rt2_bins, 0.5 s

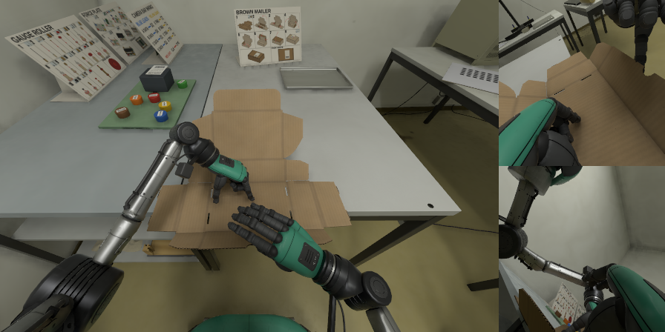R 332 -1 808, 50 75 -42, 8 45 89, 96, tips 18 -16 122, 21 105 124, 4 106 125, -13 107 121, -28 104 102. L 468 40 735, -21 -1 -98, -4 100 0, 60, tips 18 6 125, 14 -96 126, 6 -43 75, -10 -40 66, -21 -39 60. Base. Head 0 34. Camera 192 -1 1187, 66 0 -75, 0 -100 0

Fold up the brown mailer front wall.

0 175 131 140 108 115 120 0 126 131 129 128 128 128 128 128 128 128 128 128 128 128 128 128 128 128 128 128 128 88 126 128 128 129 120 125 128 128 128 128 128 128 128 128 128 128 128 128 128 128
